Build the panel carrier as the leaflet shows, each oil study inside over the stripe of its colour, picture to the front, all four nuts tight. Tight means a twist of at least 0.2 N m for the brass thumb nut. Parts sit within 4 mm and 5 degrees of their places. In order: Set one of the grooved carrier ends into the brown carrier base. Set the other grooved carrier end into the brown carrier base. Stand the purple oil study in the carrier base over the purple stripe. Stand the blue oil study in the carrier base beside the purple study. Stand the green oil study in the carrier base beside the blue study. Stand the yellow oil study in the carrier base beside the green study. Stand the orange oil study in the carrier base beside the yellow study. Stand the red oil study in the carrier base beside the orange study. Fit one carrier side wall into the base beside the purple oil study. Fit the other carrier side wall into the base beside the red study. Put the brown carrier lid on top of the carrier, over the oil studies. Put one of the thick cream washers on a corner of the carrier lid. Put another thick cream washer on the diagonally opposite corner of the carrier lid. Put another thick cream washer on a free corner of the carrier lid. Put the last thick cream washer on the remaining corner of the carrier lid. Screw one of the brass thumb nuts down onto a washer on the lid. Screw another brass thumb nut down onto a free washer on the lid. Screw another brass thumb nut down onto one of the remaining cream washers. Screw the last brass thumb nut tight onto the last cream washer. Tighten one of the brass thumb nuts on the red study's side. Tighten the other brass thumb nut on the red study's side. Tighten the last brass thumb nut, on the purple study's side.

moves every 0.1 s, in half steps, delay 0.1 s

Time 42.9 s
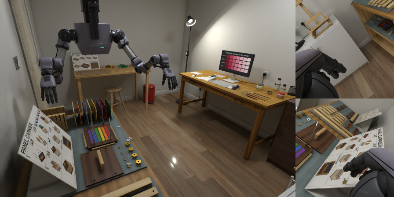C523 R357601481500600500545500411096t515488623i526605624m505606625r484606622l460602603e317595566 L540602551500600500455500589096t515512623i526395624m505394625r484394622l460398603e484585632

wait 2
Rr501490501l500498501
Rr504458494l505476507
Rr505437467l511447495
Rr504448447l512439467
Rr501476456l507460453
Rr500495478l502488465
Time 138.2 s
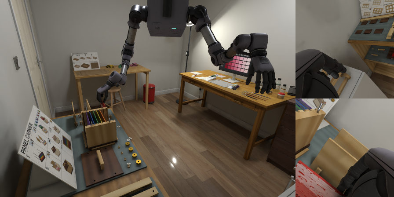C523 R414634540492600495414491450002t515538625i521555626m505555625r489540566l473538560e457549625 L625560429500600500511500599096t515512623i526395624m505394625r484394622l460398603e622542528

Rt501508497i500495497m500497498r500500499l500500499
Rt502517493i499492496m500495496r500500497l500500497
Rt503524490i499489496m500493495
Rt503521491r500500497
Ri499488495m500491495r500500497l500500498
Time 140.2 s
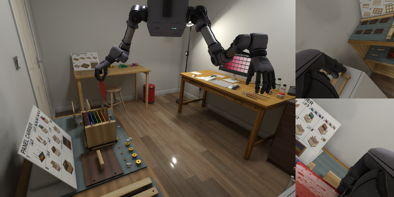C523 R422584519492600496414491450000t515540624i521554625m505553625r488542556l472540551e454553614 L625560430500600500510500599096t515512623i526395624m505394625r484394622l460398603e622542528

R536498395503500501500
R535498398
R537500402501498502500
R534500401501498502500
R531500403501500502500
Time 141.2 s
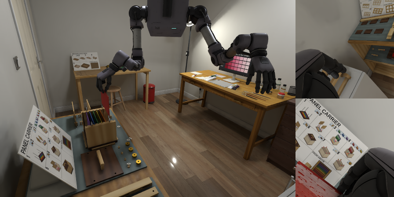C523 R436590477490599500415491449000t515540624i521554625m505553625r488542556l472540551e482561568 L625560429500600500511500599096t515512623i526395624m505394625r484394622l460398603e622542528

R500520500
R500510500
R500508500
hold
hold
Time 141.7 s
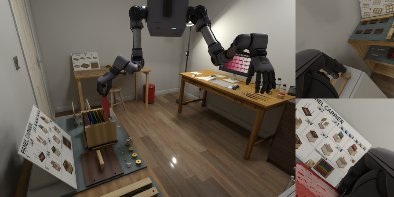C523 R436593477490600499415491449000t515540624i521554625m505553625r488542556l472540551e482561569 L625560429500600500511500599096t515512623i526395624m505394625r484394622l460398603e622542528

hold
R498502501499502498500
R499506503497504499500
R499508503497504499500
R501508502497502499500
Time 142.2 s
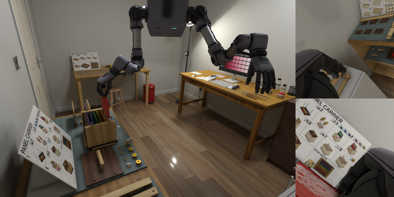C523 R436594478491600498414491451000t515540624i521554625m505553625r488542556l472540551e482561569 L625560429500600500511500599096t515512623i526395624m505394625r484394622l460398603e622542528

R500508500
R502508499
R501506497
R499506498497500499500
R498508501496500497500
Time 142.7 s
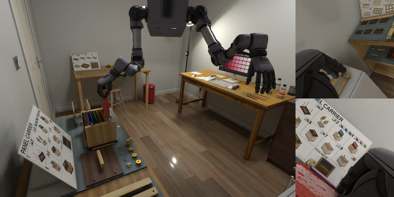C523 R436596477491600497413491451000t515540624i521554625m505553625r488542556l472540551e482561570 L625560429500600500511500599096t515512623i526395624m505394625r484394622l460398603e622542528

R498508505496500497500
R499506503
R499502503
hold
hold
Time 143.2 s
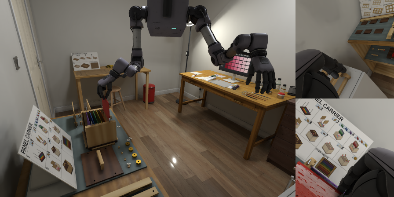C523 R436598478492600495413491451000t515540624i521554625m505553625r488542556l472540551e481561571 L625560429500600500511500599096t515512623i526395624m505394625r484394622l460398603e622542528

hold
R501520502497500499500
R499544503494500501500
R498560505493500508500
R500568504490500515500
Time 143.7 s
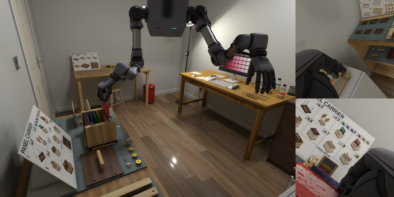C523 R435606479490599492413487452000t515540624i521554625m505554625r488542556l472540551e481562574 L625560429500600500511500599096t515512623i526395624m505394625r484394622l460398603e622542528

R504574503489500517500
R504576503489500517500
R503570501489500517500
R504566503489500517500
R503548501
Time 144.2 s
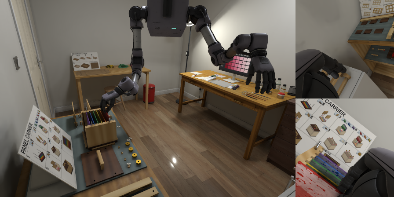C523 R436625479473595483417468454000t515541624i521554626m505554625r488542556l472540551e481562575 L625560429500600500510500599096t515512623i526395624m505394625r484394622l460398603e622542528

R500530500496498505500t502519492i499487495m500491495r500501500l500501500
R499512498
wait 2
Rt502514495i499490496m500493496
Rt501505499i500497499m500497499
R503500501t500499500i500501500m500501500
R502496503
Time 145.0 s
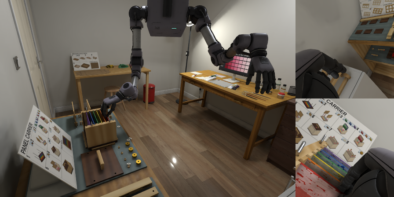C523 R436629479471594481418466454000t515540624i521555626m505555625r488543556l472541551e480562574 L625560429500600500511500599096t515512623i526395624m505394625r484394622l460398603e622542528

R496472505t500499500i500501500
R486446508m500501500
R469434515502502499500t500497500i500503500m500503500
R452440525503502496500t500496500i500505500m500504500r500498504l500498503
R428466535504500495500t500496500i500504499r500497506l500499504
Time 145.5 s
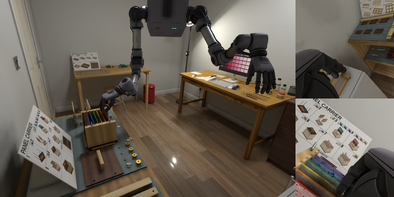C523 R433620481472594481418466454004t514538624i521557626m505557625r488543556l472541551e480562579 L625560429500600500511500599096t515512623i526395624m505394625r484394622l460398603e622542528

R411494545506498494500t500497500m500502500r500497507l500499504
R404506549505498493500r500499506l500499505
R402510550505500493500
R398514552507500492500l500499504
R401512548507500492500r500500501l500499502
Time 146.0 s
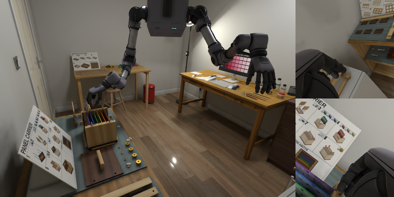C523 R409617493478597485416474452012t514534624i522561625m505560625r489540565l473538557e461560590 L625560429500600500511500599096t515512623i526395624m505394625r484394622l460398603e622542528

R402512550507500492500
R402512550507500492500
R402512550507500492500
R402512550507500492500
R411512545506500494500
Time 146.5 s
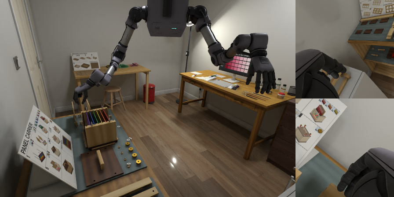C523 R383621507487599491415484450012t514534624i522561625m505560625r489540566l473537559e439552596 L625560429500600500511500599096t515512623i526395624m505394625r484394622l460398603e622542528

R425514537504500495500
R452526525504500495500
R476534514
R493524504502500499500
R498508501
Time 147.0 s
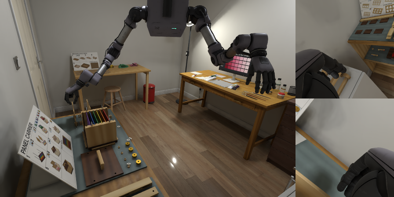C523 R366627516492600495414491450012t514534624i522561625m505560625r489540566l473537559e431547594 L625560429500600500510500599096t515512623i526395624m505394625r484394622l460398603e622542528

hold
hold
R502510499
R500520500t501501500i500499500m500498500
R500524500t501504500i500496500m500495500
